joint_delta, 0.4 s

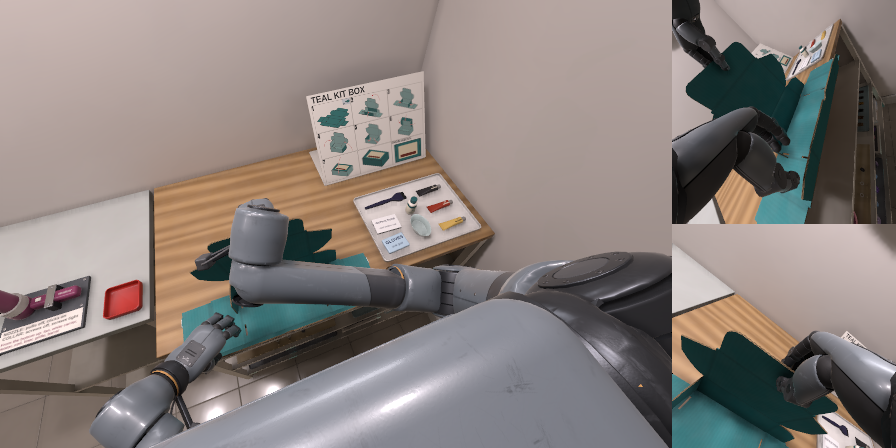R joints 19 18 -58 120 -12 -96 64, 451 18 1105, 7 1 -100, 100 -1 7, 0, tips 18 46 120, 25 59 124, 6 60 124, -14 60 122. L joints -34 55 -36 129 1 -19 8, 309 167 947, 23 -5 -97, -66 73 -19, 40, tips 16 -18 123, 26 -75 125, 6 -75 125, -15 -75 121. Torso joints 870. Base. Camera 114 -26 1612, 51 -20 -84, -36 -93 0

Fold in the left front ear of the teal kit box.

R500499498492503502501500t503517491i499486495m500495498r500498499 L498438497422477536488501t500500500i500500500m500499500r500499500 B500500500
